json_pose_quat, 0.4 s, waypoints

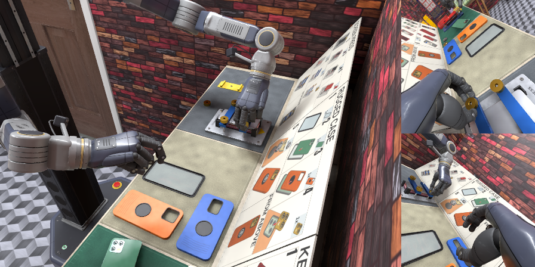R 437 -139 142, 39 35 -85, 63 56 53, 37, tips 15 20 125, 24 73 125, 6 73 125, -10 40 66, -21 39 59. L 560 170 67, 0 0 -100, 5 100 0, 18, tips 14 -30 124, 24 -63 125, 6 -63 125, -10 -43 56, -22 -42 51. Base. Camera 755 -508 635, -34 67 -66, 91 42 -3
{"right": {"position": [0.437, -0.139, 0.142], "rotation": [0.112, 0.394, 0.877, 0.250], "gripper": 0.037, "thumb": [0.015, 0.020, 0.125], "index": [0.024, 0.073, 0.125], "middle": [0.006, 0.073, 0.125], "ring": [-0.010, 0.040, 0.066], "little": [-0.021, 0.039, 0.059]}, "left": {"position": [0.560, 0.170, 0.067], "rotation": [0.001, -0.023, -1.000, 0.000], "gripper": 0.018, "thumb": [0.014, -0.030, 0.124], "index": [0.024, -0.063, 0.125], "middle": [0.006, -0.063, 0.125], "ring": [-0.010, -0.043, 0.056], "little": [-0.022, -0.042, 0.051]}, "base": [0.000, 0.000, 0.000]}

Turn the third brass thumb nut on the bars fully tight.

{"right": {"position": [0.437, -0.140, 0.142], "rotation": [0.112, 0.397, 0.877, 0.248], "thumb": [0.014, 0.020, 0.125], "ring": [-0.010, 0.041, 0.066]}, "left": {"position": [0.559, 0.171, 0.067], "rotation": [0.000, 0.367, -0.930, -0.002], "gripper": 0.027, "thumb": [0.015, -0.025, 0.124], "index": [0.023, -0.069, 0.125], "middle": [0.006, -0.069, 0.125], "ring": [-0.010, -0.042, 0.056], "little": [-0.021, -0.042, 0.051]}}
